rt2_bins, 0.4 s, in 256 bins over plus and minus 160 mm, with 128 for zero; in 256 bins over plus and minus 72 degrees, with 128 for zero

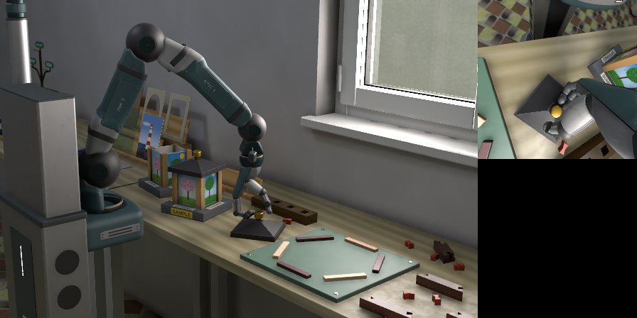R 425 -219 52, 31 -51 -80, -42 68 -60, 32, tips 15 22 124, 23 67 97, 5 70 104. Base. Camera -761 -1630 710, 60 76 -26, 79 -62 1

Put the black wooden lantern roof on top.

0 129 126 124 128 128 128 171 128 128 128 128 128 128 128 128 128 128 128 128
